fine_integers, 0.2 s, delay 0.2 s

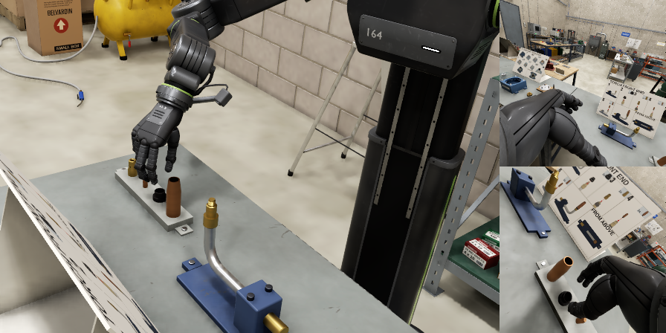R 548 -220 70, 0 0 -100, 99 11 0, 34, tips 13 16 105, 20 62 106, 5 62 105, -9 34 56, -18 33 50. L 399 313 401, 32 -71 -63, -89 -45 6, 81, tips 13 10 103, 18 -89 104, 3 -89 105, -11 -90 102, -24 -88 86. Base. Camera 1141 381 570, -71 -50 -49, -61 79 9
54793,-22019,7041,-20935,-23417,25,3376,1272,1570,10462,1962,6197,10560,536,6216,10529,-853,3399,5557,-1831,3333,5015,39925,31266,40118,21176,-12613,9571,8060,1263,1029,10332,1775,-8899,10427,331,-8948,10526,-1057,-9013,10209,-2365,-8786,8575,0,0,0

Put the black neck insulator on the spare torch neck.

54892,-21998,3439,-20940,-23411,34,3397,1281,1560,10461,1960,6214,10562,533,6232,10534,-863,3346,5503,-1809,3335,4970,39925,31250,40122,21176,-12614,9576,8060,1262,1029,10332,1775,-8898,10427,331,-8947,10526,-1057,-9014,10208,-2366,-8785,8576,-13,-14,-1
